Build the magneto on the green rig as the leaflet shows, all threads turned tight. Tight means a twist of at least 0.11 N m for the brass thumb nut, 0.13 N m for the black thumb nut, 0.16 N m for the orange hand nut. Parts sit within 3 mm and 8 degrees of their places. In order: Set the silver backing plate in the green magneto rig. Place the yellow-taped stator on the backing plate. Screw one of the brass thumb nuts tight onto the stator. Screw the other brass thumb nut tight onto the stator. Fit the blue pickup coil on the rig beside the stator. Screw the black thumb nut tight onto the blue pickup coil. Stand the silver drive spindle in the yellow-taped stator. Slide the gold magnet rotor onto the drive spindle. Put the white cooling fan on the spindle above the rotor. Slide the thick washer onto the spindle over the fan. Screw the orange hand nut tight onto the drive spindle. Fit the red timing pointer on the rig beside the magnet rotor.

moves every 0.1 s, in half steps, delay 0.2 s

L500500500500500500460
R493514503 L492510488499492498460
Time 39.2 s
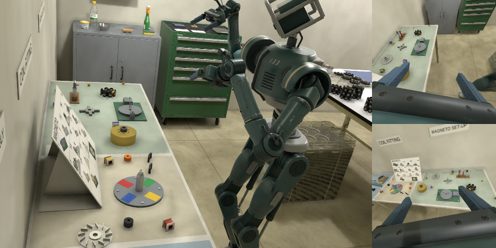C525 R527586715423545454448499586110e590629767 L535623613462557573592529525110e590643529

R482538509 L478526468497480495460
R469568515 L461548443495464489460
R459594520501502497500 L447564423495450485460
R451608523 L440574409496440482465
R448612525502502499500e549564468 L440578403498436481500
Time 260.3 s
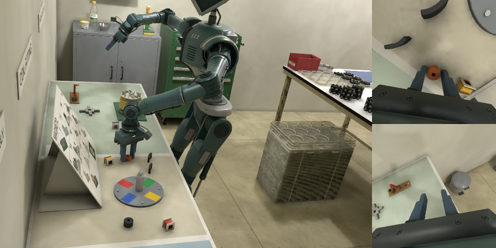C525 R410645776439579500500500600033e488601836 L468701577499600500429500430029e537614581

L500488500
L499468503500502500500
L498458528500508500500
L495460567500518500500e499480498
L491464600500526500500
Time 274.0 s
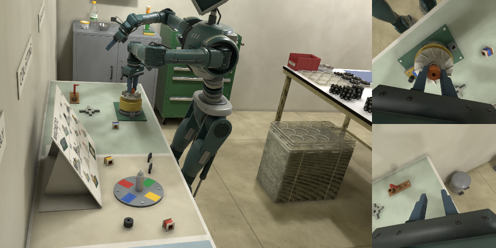C525 R410645776439579500500500600033e489601836 L456673692499600499429499430028e484604623

hold
hold
L500500500500500500512
hold
hold
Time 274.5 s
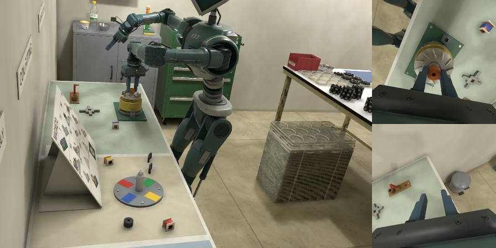C525 R410645776439579500500500600033e489601836 L456673692499600499415499447031e484604623

hold
L500500500500492500500
L500500500500450500500
L500500500500406500500
L500500500500384500500
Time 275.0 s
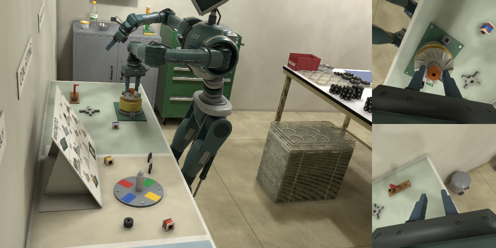C525 R410645776439579500500500600033e489601836 L456673692499600499424499435040e484604623

L500500500500380500500
L500500500500380500500
L500500500500380500500
L498500501500380500500e499494503
L498500501500380500500
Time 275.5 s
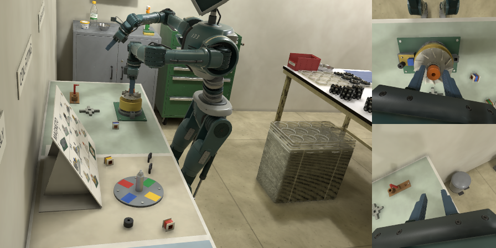C525 R410645776439579500500500600033e489601836 L456673692500600499523499403040e484605623

L500500500500380500500
L502500499500380500500
L500500500500380500500
L500500500500382500500
L500500500500380500500
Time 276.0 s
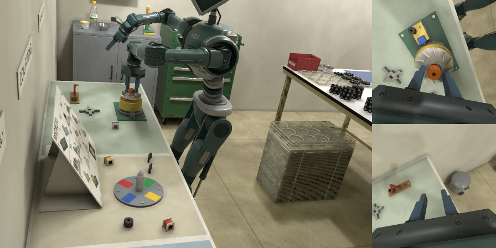C525 R410645776439579500500500600033e489601836 L456673692500600499597500477040e484604623

L500500500500380500500
L500500500500380500500
L500500500500380500500
L500500500498380501500
L500500500498380501500e500496500
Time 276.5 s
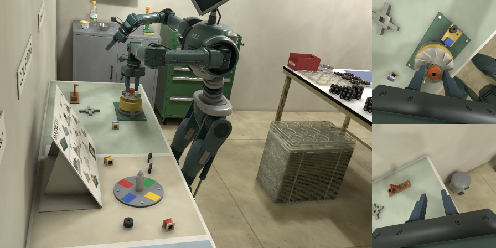C525 R410645776439579500500500600033e489601836 L456673692500600500564500577040e484605622

L500500500500380500500
L500500500500380500500
L500500500500380500500
L500500500500380500500
L500500500500380500500
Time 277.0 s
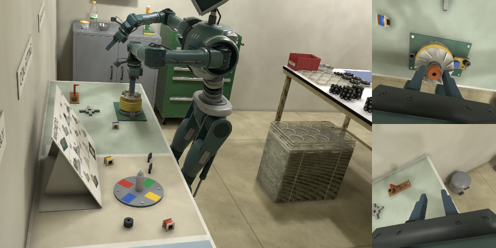C525 R410645776439579500500500600033e489601836 L456673692500600500460500592040e484606622

L500500500500380500500
L500500500500382500500e499498503
L500500500500388500500
L500500500500430500500
L500502500500474500500
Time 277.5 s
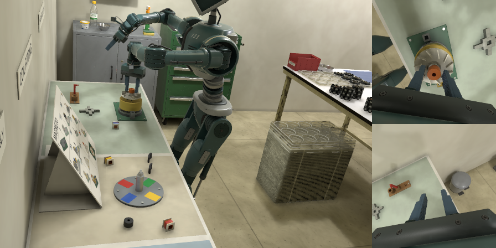C525 R410645776439579500500500600033e489601836 L456673692499600499400499507040e484606622

hold
hold
L500500500500500500460
hold
hold
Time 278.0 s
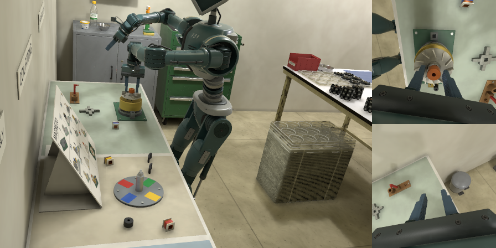C525 R410645776439579500500500600033e489601836 L456673692499600499400499495037e484606622

hold
L500500500500510500500
L500500500500550500500
L500500500500594500500
L500500500500616500500
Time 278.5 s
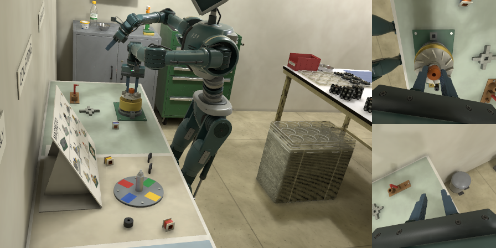C525 R410645776439579500500500600033e489601836 L456673692499600499401499510028e484606622

L500500500500620500500
L502500499500620500500e500492504
L502500499498620501500
L502500499498620501500
L500500500497620499500
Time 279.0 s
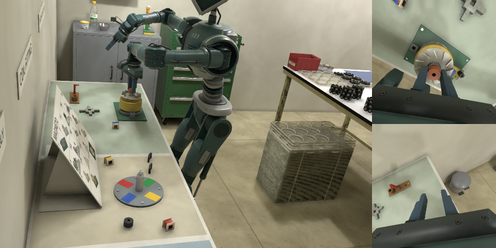C525 R410645776439579500500500600033e489601836 L456673692499600500463500593028e484605622

L500500500499620498500
L500500500500620500500
L502500499500620500500
L502500499500620500500
L500500500498620501500
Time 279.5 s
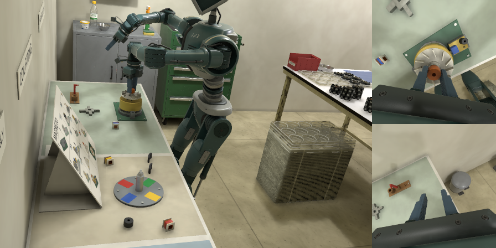C525 R410645776439579500500500600033e489601836 L456673692500600500567500575028e484605622

L499500498498620501500e498492505
L499500498500620500500
L499500498500620500500
L499500498500620500500
L500500500500620500500
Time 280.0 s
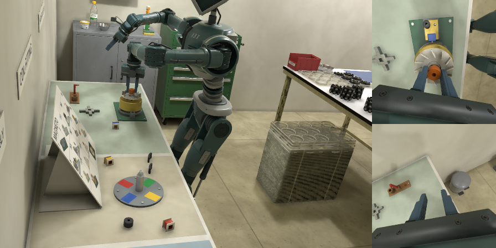C525 R410645776439579500500500600033e489601836 L456673692500600500596500473028e484605622

L500500500500622500500
L500500500500620500500
L500500500500620500500e499492503
L500500500500620500500
L500500500500620500500
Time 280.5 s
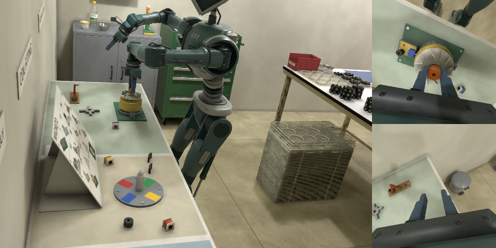C525 R410645776439579500500500600033e489601836 L456673692500600499519499402028e484604623

L500500500500620500500
L500500500500620500500
L500500500500612500500
L500500500500572500500
hold
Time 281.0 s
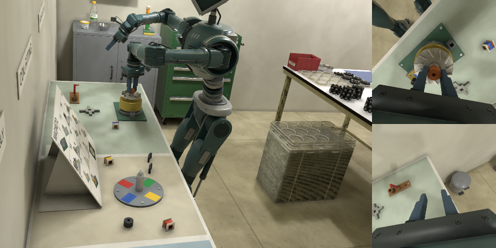C525 R410645776439579500500500600033e489601836 L456673692499600499422499438028e484605623

L500500500500504500500
hold
L500500500500500500511
hold
hold
hold
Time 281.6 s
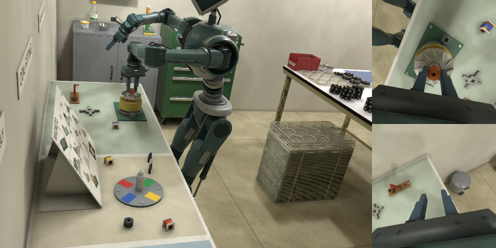C525 R410645776439579500500500600033e489601836 L456673692499600499415499447035e484605623

L500500500500492500500
L500500500500450500500
L500500500500406500500e499494503
L500500500500386500500
L500500500500382500500
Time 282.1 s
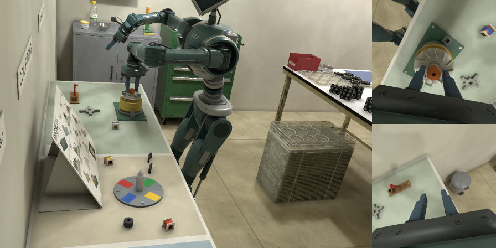C525 R410645776439579500500500600033e489601836 L456673692499600499431499428039e483604623

L500500500500380500500
L500500500500380500500
L500500500500380500500
L500500500500380500500
L500500500500380500500
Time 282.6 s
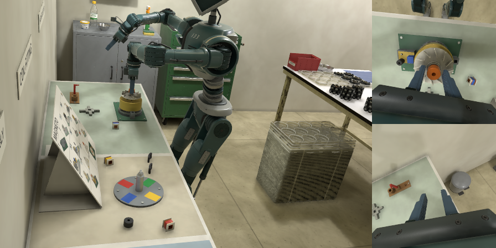C525 R410645776439579500500500600033e489601836 L456673692500600499533499406039e483605623

L500500500500380500500
L500500500501380502500e501498497
L500500500501380502500
L500500500500380500500
L500500500500380500500
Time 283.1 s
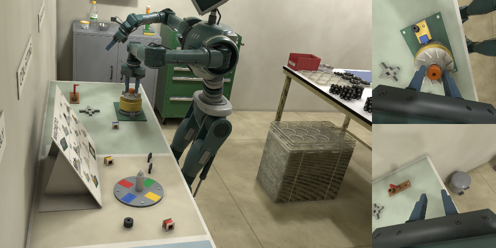C525 R410645776439579500500500600033e488601836 L456673692499600499599500487039e484605622

L500500500500380500500
Re499500498 L500500500500380500500e500496500
L500500500500380500500
L500500500500382500500
L500500500500380500500
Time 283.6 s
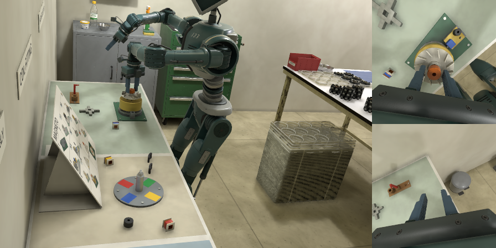C525 R410645776439579500500500600033e489601836 L456673692499600499556501583039e484605622

L500500500500380500500
L500500500500380500500
L500500500500380500500
L500500500500380500500e499498498
L500500500500380500500
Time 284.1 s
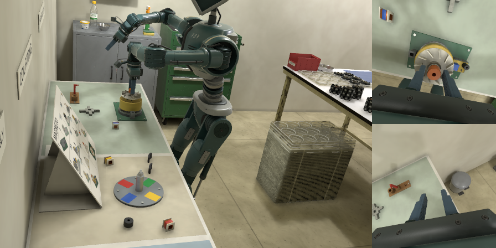C525 R410645776439579500500500600033e489601836 L456673692499600500451500587039e484606622

L500500500500380500500
L502500499500388500500
L500500500500428500500
L500500500500472500500
hold
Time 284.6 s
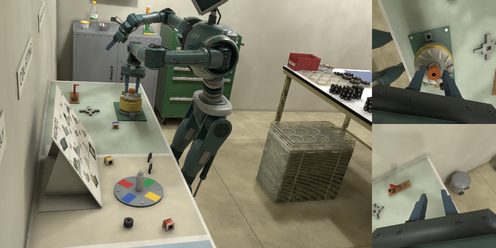C525 R410645776439579500500500600033e489601836 L456673692499600499400499501039e484606622

hold
L500500500500502500460
hold
hold
hold
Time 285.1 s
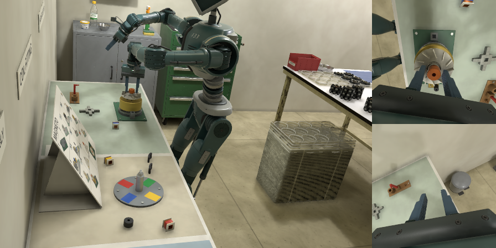C525 R410645776439579500500500600033e489601836 L456673692499600499400499496030e484607622

L500500500500508500500
L500500500500548500500
L500500500500594500500
L500500500500616500500e498494501
L501500502500618500500
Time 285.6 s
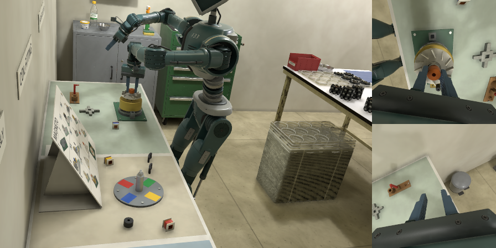C525 R410645776439579500500500600033e489601836 L456673692499600499402499521028e484606622

L501500502500620500500
L500500500500620500500
L502500499499620498500
L502500499499620498500
L502500499500620500500e499494503
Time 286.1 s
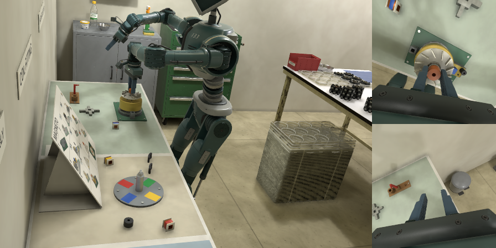C525 R410645776439579500500500600033e489601836 L456673692499600500474500597028e484606622

L502500499500620500500
L502500499499620498500
L502500499499620498500
L502500499500620500500
L502500499500620500500
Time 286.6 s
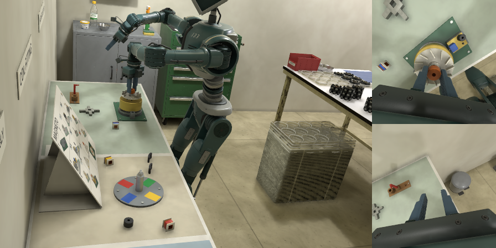C525 R410645776439579500500500600033e489600836 L456673692499600500575500566028e484605622

L499500498498620501500
L499500498497620499500
L499500498499620498500e498492505
L499500498500620500500
L499500498500618500500
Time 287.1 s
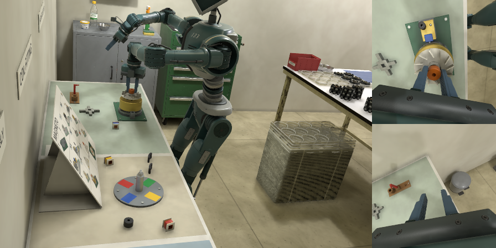C525 R410645776439579500500500600033e489600836 L456673692500600500593500462028e484605623

L500500500500620500500
L500500500498620501500
L500500500498620501500
L499500498500620500500
L499500498500620500500e499494503
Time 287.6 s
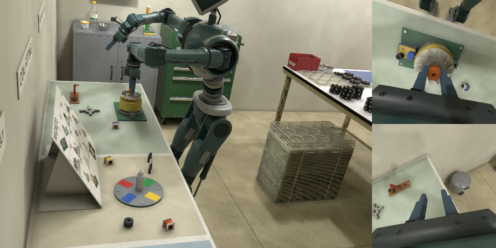C525 R410645776439579500500500600033e489601836 L456673692500600499508499400028e483605623

L500500500500620500500
L500500500500614500500
L500500500500572500500
hold
hold
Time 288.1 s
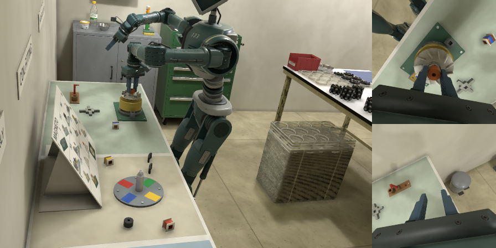C525 R410645776439579500500500600033e489600836 L456673692499600499418499443028e484604623

hold
L500500500500500500512
hold
hold
hold
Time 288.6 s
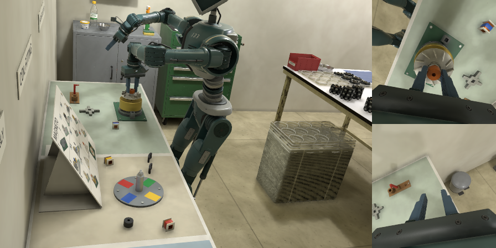C525 R410645776439579500500500600033e489600836 L456673692499600499415499447039e484604623

L500500500500474500500
L500500500500428500500
L500500500500396500500
L500500500500386500500
L500500500500382500500e498496505
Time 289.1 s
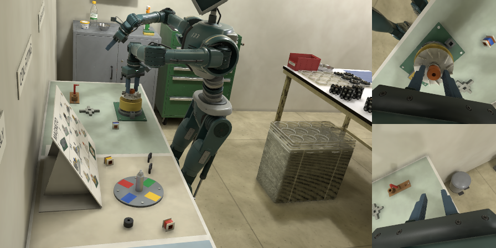C525 R410645776439579500500500600033e489600836 L456673692499600499446499416040e484605623

L500500500500382500500
L500500500500382500500
L500500500500382500500
L500500500500382500500
L500500500500384500500
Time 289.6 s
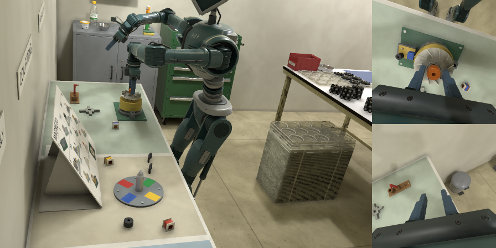C525 R410645776439579500500500600033e489601836 L456673692500600499550499413040e483605623

L500500500500384500500
L500500500500382500500
L500500500500382500500e500498500
L500500500500384500500
L500500500500384500500
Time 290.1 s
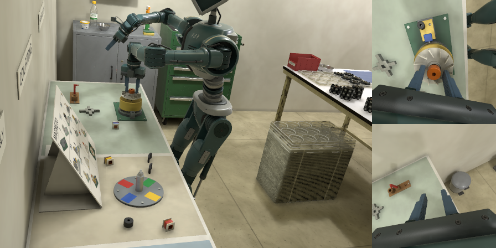C525 R410645776439579500500500600033e489600836 L456673692500600499600500503040e484605623

L500500500500384500500
L500500500500384500500
L500500500500382500500
L500500500500382500500e498496501
L500500500498382501500
